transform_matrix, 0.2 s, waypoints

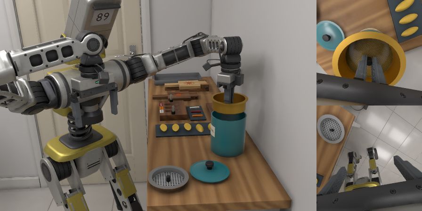R 310 -142 253, 0 0 -100, 0 -100 0, 110. L 439 327 188, 0 0 -100, -19 98 0, 12. Base. Camera 1043 -591 603, -68 64 -36, 69 72 -3
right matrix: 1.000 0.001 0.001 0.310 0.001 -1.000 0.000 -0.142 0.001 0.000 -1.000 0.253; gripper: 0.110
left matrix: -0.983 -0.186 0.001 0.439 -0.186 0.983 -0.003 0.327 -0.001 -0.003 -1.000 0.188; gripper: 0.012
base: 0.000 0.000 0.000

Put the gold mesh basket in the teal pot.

right matrix: 1.000 0.000 0.001 0.310 0.000 -1.000 0.000 -0.143 0.001 0.000 -1.000 0.252
left matrix: -0.983 -0.185 0.000 0.438 -0.185 0.983 -0.002 0.330 0.000 -0.002 -1.000 0.165; gripper: 0.006
